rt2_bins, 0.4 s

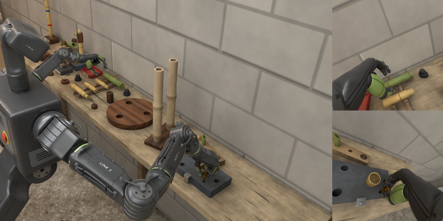R 483 -435 78, 0 0 -100, 87 -49 0, 9, tips 15 35 124, 24 60 125, 6 58 125, -10 43 55, -22 42 51. L 607 479 113, 46 -30 -84, -88 -1 -47, 42, tips 16 -18 124, 23 -75 126, 6 -75 125, -10 -40 66, -21 -39 59. Base. Camera -299 -1071 971, 57 63 -53, 76 -65 4

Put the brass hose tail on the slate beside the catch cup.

0 128 128 126 128 127 128 255 128 128 128 128 128 128 128 128 128 128 128 128 128 128 128 128 128 128 128 128 128 142 128 128 128 128 128 128 128 128 128 128 128 128 128 128 128 128 128 128
